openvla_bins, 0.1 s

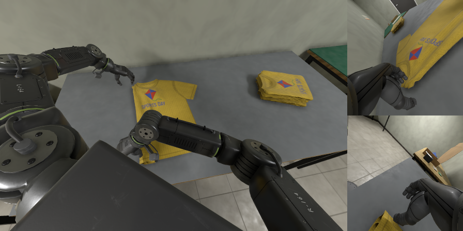R -157 158 507, 0 57 82, -97 21 -14, 46, tips 13 10 104, 18 69 105, 3 69 106, -11 69 102, -24 70 91. L -259 -178 740, -2 51 86, -97 20 -14, 45, tips 12 -10 105, 18 -68 105, 4 -68 105, -11 -69 102, -23 -71 92. Base. Head 30 55. Camera 561, 0 -57 -82

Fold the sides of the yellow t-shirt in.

133 124 124 128 128 128 147 128 128 128 128 128 128 128 128 128 128 128 128 128 128 128 133 124 124 128 128 128 145 128 128 128 128 128 128 128 128 128 128 128 128 128 128 128 128 128 128 128 128
